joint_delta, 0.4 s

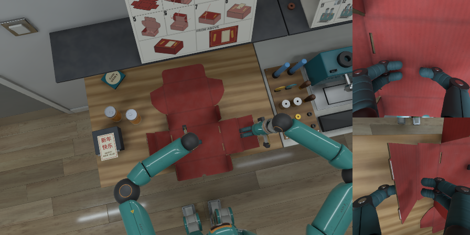R joints 89 75 -71 99 102 -71 -48, 515 -233 66, 1 26 -96, 1 96 26, 36, tips 0 -27 129, 12 26 130, -12 26 131. L joints 97 39 -78 87 -97 81 -22, 519 54 0, 1 1 -100, -1 -100 -1, 30, tips 0 23 127, 12 -24 129, -12 -24 128. Torso joints 426. Base. Camera 449 119 1193, 18 -3 -98, -20 -98 0

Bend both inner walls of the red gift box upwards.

R548477500508526490543499t500500500i500500500m500500501 L500500499500499498500501t500501502i500500502m500500502 T498 B500500500
